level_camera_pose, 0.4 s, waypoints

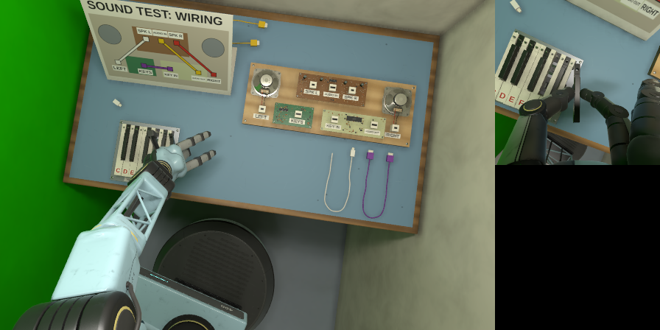R -235 1104 113, -2 93 37, 97 -6 22, 8, tips 0 -17 176, 30 116 165, 0 14 178, -30 116 164. Base. Camera 1205, -1 100 7, 100 1 0
R441776278498593537597494522008t500500500i500500500m500500500r500500500 B500500500

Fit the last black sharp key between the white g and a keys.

R428776282508589544600494494000t500502499i500504496m500496499
